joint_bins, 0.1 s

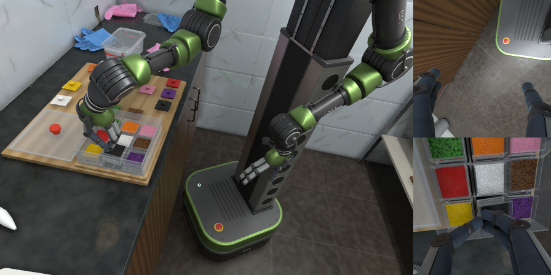R joints -35 31 65 -33 -81 -113, 595 72 951, -6 3 -100, -85 53 7, 0, tips 0 -7 144, 12 7 146, -12 6 146. L joints 2 -50 111 -1 -80 -1, 122 222 787, 38 0 -93, -93 0 -38, 126, tips 0 75 145, 12 -74 147, -12 -74 147. Torso joints 745. Base. Camera 597 633 1537, -35 -61 -71, -91 39 12

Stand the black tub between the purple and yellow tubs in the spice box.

128 128 126 128 130 129 0 128 128 128 128 128 128 128 128 128 128 128 128 128 128 128 255 128 128 128 128 128 128 128 128 128 128 128 128 128
